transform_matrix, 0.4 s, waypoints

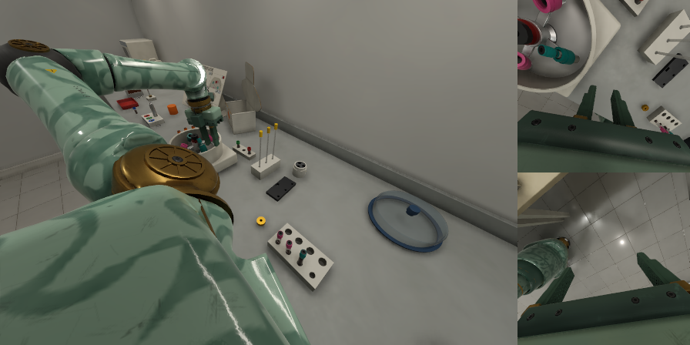R 198 -677 196, 0 0 -100, 0 -100 0, 110. L 194 628 182, 7 -10 -99, 69 -72 12, 27. Base. Head 65 43. Camera 121 75 527, 31 66 -68, 91 -42 0
right matrix: 1.000 0.001 -0.003 0.198 0.001 -1.000 -0.001 -0.677 -0.003 0.001 -1.000 0.196; gripper: 0.110
left matrix: 0.724 0.687 0.066 0.194 0.690 -0.717 -0.101 0.628 -0.022 0.118 -0.993 0.182; gripper: 0.027
base: 0.000 0.000 0.000
head: 1.132 0.751

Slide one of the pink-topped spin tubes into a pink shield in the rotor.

right matrix: 1.000 0.000 0.000 0.199 0.000 -1.000 -0.002 -0.677 0.000 0.002 -1.000 0.197
left matrix: 0.966 0.259 0.021 0.214 0.258 -0.948 -0.188 0.567 -0.029 0.187 -0.982 0.181
base: 0.000 0.000 0.001
